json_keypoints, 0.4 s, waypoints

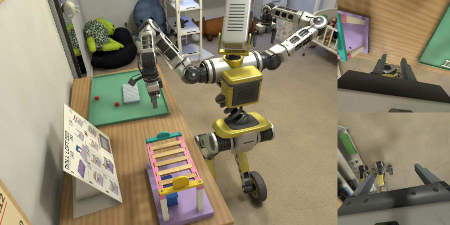R 320 -338 220, 0 0 -100, 0 -100 0, 110. L -121 448 242, 0 0 -100, 100 -1 0, 40. Base. Camera -1101 565 913, 79 -14 -60, -24 -97 -8
{"right": {"points": [320.2, -338.3, 340.4, 320.4, -273.2, 220.5, 320.2, -403.2, 220.4]}, "left": {"points": [-120.2, 447.4, 362.3, -90.8, 447.4, 242.2, -150.6, 447.8, 242.4]}, "base": [0.0, 0.0, 0.000]}

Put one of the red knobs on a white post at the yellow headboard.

{"left": {"points": [-120.1, 447.3, 362.1, -90.7, 447.3, 242.0, -150.5, 447.7, 242.2]}, "base": [110.3, -0.1, -0.004]}
